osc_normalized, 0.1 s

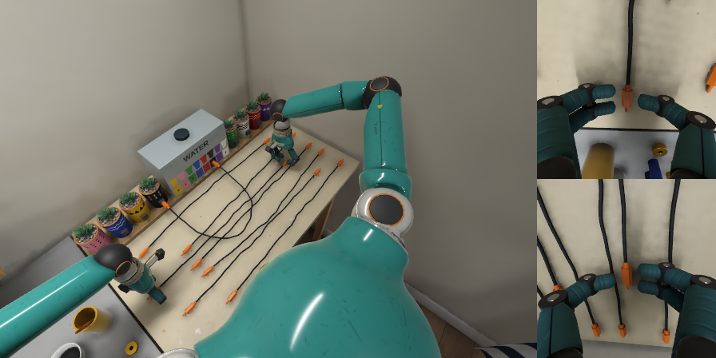R 503 -337 21, -11 -2 -99, 97 19 -11, 25, tips 0 -21 129, 12 21 131, -12 21 131. L 377 254 19, -1 0 -100, -98 -21 1, 25, tips 0 22 129, 12 -21 131, -12 -20 131. Base. Camera 28 99 786, 47 -35 -81, -62 -79 -2

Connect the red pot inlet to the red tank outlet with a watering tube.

[0.002, -0.001, -0.030, 0.000, 0.000, 0.000, 0.60, 0.000, 0.000, 0.000, 0.000, 0.000, 0.000, 0.000, 0.000, 0.000, 0.000, -0.001, -0.028, 0.000, 0.000, 0.000, 0.60, 0.000, 0.000, 0.000, 0.000, 0.000, 0.000, 0.000, 0.000, 0.000, 0.000, 0.000, 0.000]
